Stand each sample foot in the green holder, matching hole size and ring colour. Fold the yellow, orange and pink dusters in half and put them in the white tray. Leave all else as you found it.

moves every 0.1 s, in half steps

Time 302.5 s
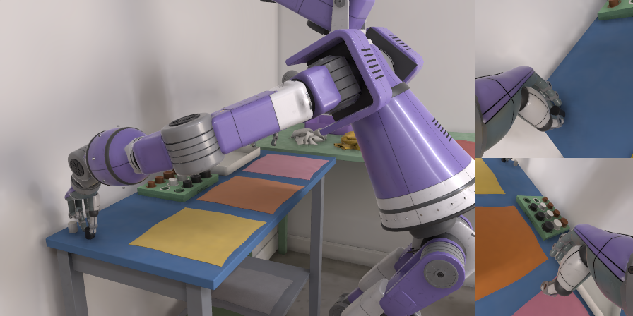C515 R520590612500600500400500496049t515515624i523579625m506579625r490540566e616543633 L406613503500600500561500421017t515471625i524440626m507438626r490460566e478547442

Lt500501500i500507499m500501499
Lt500496499i499503499m500504498
Lt501489497i499503499m500506498r500500498
Lt501486496i499503498r500500497
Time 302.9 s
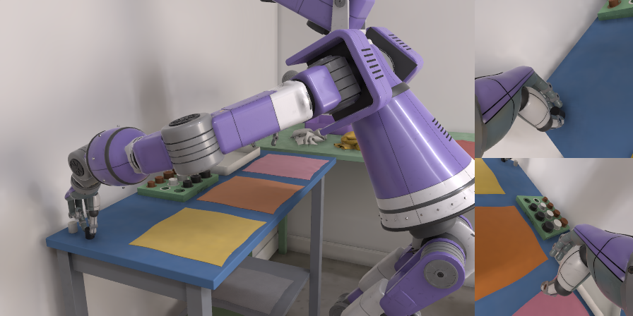C515 R520590612500600500400500496049t515515624i523579625m506579625r490540566e616543633 L406613503500600500561500421015t515472625i524443626m507440625r490460565e478547442

hold
Lt501489497i499505498r500500497
Lm499507497r500500497
hold
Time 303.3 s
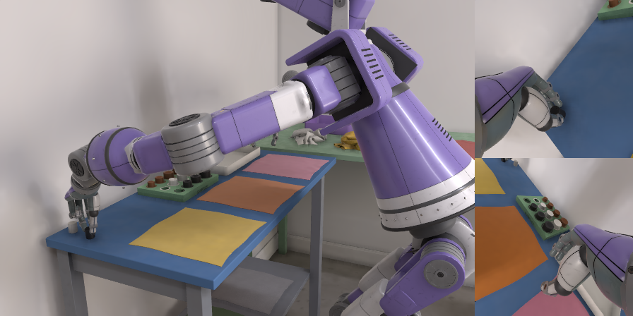C515 R520590612500600500400500496049t515514624i523579625m506579625r490540566e616543633 L406613503500600500561500421014t515470624i524443625m507439626r490460561e478547442

Lr500500497
hold
L500498500t500489497r500499497
L500486500
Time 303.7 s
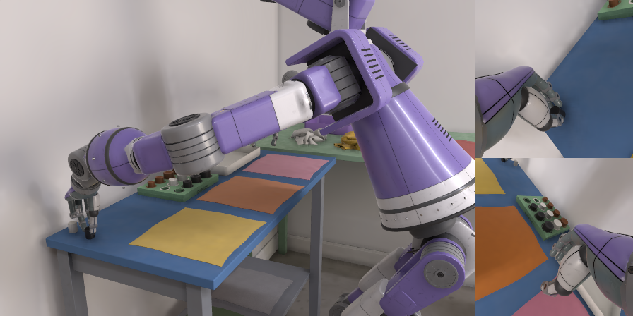C515 R520590612500600500400500496049t515514624i523579625m506579625r490540566e616543633 L406613503500600500561500421014t516470624i524443625m506439626r490460558e478547442

L500470500
L500458500r500499499
L502452503
L511452514t500488497r500499499
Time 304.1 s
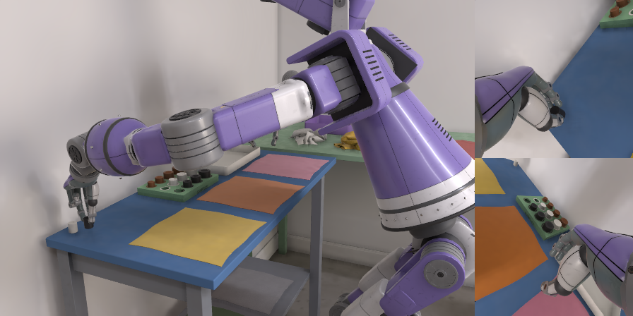C515 R520590612500600500400500496049t515514624i523579625m506579625r490540566e616543633 L406605503500600500561500421014t515470624i524443625m506439626r490458557e478544440

L522458529m500507497r499499499
L531474544500502500500
L541488557
L548498564t501486496i498506498m499508497
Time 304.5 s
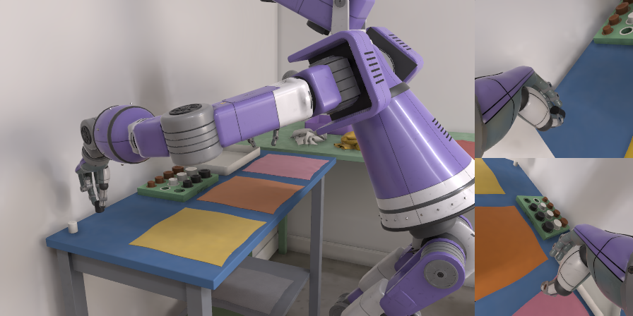C515 R520590612500600500400500496049t515515624i523579625m506579625r490540566e616543633 L412599512500600500560500420014t515470624i524443625m507439626r489457556e478542440

L549500566500502500500
L552500571t501485496e489500521
L554500575502502499500
L554500575502502499500
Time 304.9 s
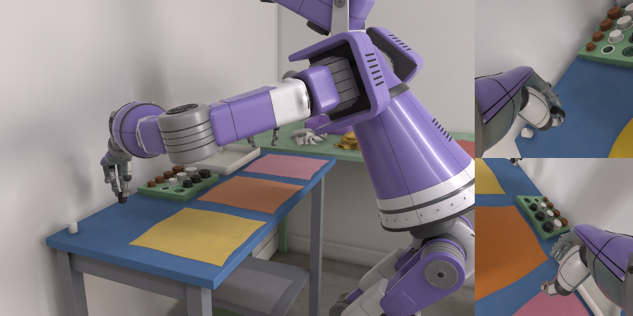C515 R520590612500600500400500496049t515514624i523579625m506579625r490540566e616543633 L423598527500600500559500420013t515469624i524443625m506439626r489457556e476543444

L554500575
L554500575500502500500
L553500573
L552500571500502500500e487506548
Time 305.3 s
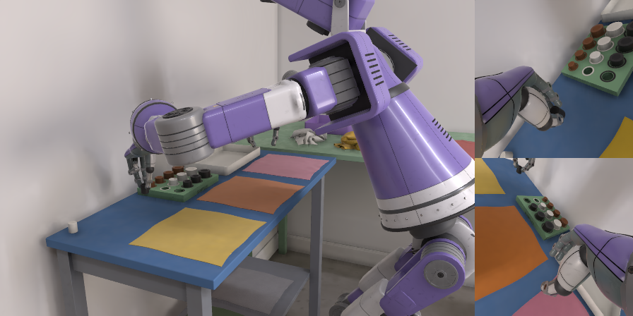C515 R520590612500600500400500496049t515515624i523579625m506579625r490540566e616543633 L435599543500600500558500419013t515469624i524443625m506439626r489457556e473546452

L551500570
L547498567500502500500
L546502561
L542500559500502500500
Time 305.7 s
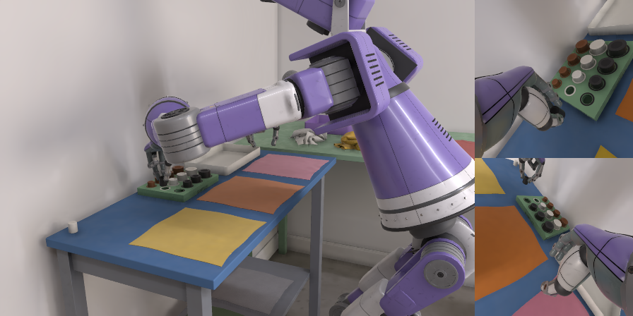C515 R520590612500600500400500496049t515514624i523579625m506579625r490540566e616543633 L445599558500600500558500418013t515469624i524443625m506439626r489457556e471548463

L539502553500502500500
L531510544
L528520535
L517526520e502510520
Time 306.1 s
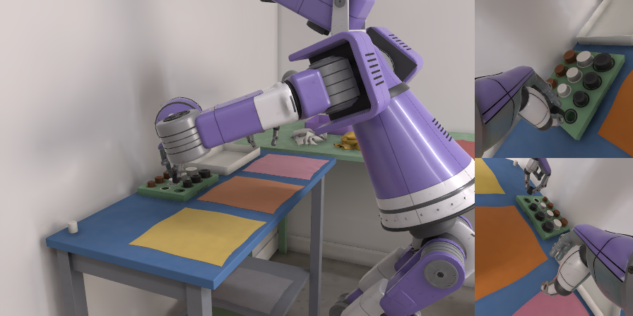C515 R520590612500600500400500496049t515515624i523579625m506579625r490540566e616543633 L452601568500600500557500418013t515469624i524443625m506439626r489457556e471551472

L504528507t500486496i499507498m500509496e502508508
L498520501e501506502
hold
hold
